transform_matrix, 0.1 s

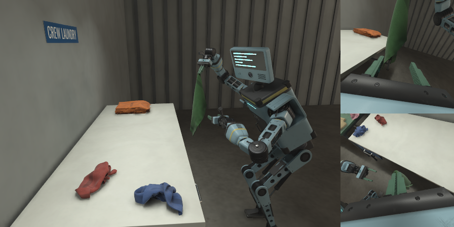R 505 -291 1251, 49 44 -75, 67 -75 0, 3. L 435 -44 960, 23 -97 -8, -97 -23 0, 70. Base. Camera 823 1559 1489, -4 -95 -29, -100 5 -2
right matrix: 0.560 0.666 0.493 0.505 0.500 -0.746 0.440 -0.291 0.660 0.000 -0.751 1.251; gripper: 0.003
left matrix: 0.018 -0.974 0.228 0.435 -0.080 -0.228 -0.970 -0.044 0.997 -0.001 -0.082 0.960; gripper: 0.070
base: 0.000 0.000 0.000

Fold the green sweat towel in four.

right matrix: 0.615 0.578 0.536 0.511 0.435 -0.816 0.381 -0.285 0.658 -0.001 -0.753 1.246; gripper: 0.000
left matrix: 0.022 -0.965 0.262 0.434 -0.079 -0.263 -0.962 -0.042 0.997 0.000 -0.082 0.957
